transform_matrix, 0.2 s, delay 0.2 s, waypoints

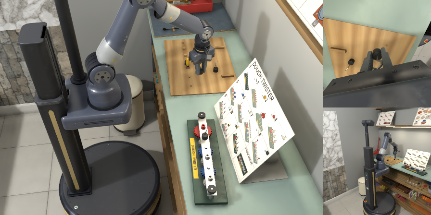R 510 77 107, 0 0 -100, -91 -41 0, 24. Base. Camera 192 -1176 1162, 7 70 -71, 99 -12 -2
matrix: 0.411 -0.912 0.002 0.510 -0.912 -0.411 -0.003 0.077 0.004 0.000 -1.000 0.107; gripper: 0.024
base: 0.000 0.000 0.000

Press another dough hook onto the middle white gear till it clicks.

matrix: 0.608 -0.794 -0.001 0.494 -0.794 -0.608 -0.006 -0.024 0.004 0.004 -1.000 0.121; gripper: 0.000
